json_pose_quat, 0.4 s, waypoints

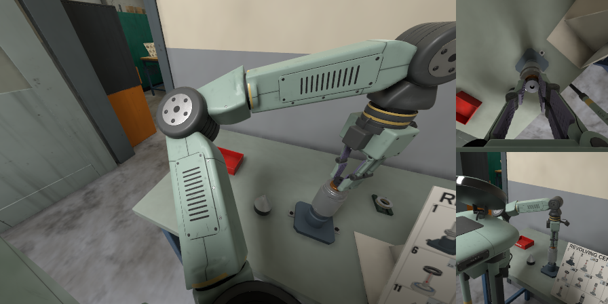R 569 -109 210, 0 -1 -100, -78 -62 0, 24. Base. Camera 235 36 480, 71 33 -62, 42 -91 0
{"arm": {"position": [0.569, -0.109, 0.210], "rotation": [0.003, 0.901, -0.434, 0.002], "gripper": 0.024}, "base": [0.000, 0.000, 0.000]}

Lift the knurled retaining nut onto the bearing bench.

{"arm": {"position": [0.568, -0.108, 0.213], "rotation": [-0.001, 0.999, -0.034, 0.000], "gripper": 0.013}}
